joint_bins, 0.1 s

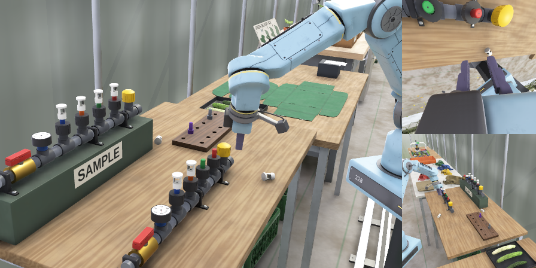R joints -16 41 -17 83 -30 78 11, 615 -5 151, -13 -32 -94, -43 -83 34, 31. Torso joints 513. Base. Camera 1078 882 571, -35 -86 -37, -93 36 5

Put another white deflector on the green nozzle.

139 126 136 137 128 138 97 109 128 128 128 128
